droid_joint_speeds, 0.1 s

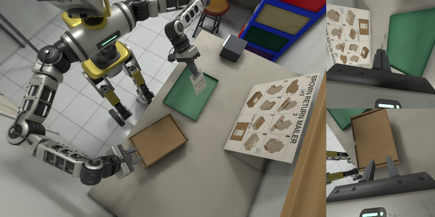R joints 84 54 -78 80 -64 73 -56, 534 -221 995, 13 60 -79, 98 -20 1, 32. L joints 96 62 -82 137 -123 86 -14, 444 209 1056, 71 3 -71, -71 -2 -71, 0. Torso joints 393. Base. Camera 646 -188 1702, -25 25 -94, 68 74 1

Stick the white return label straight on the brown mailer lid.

[0.00, 0.00, 0.00, -0.01, 0.00, 0.00, 0.00, 0.71, -0.03, -0.82, -0.03, -0.32, -0.11, 0.23, 0.27, 1.00, 0.000, 0.000, 0.000, 0.00]
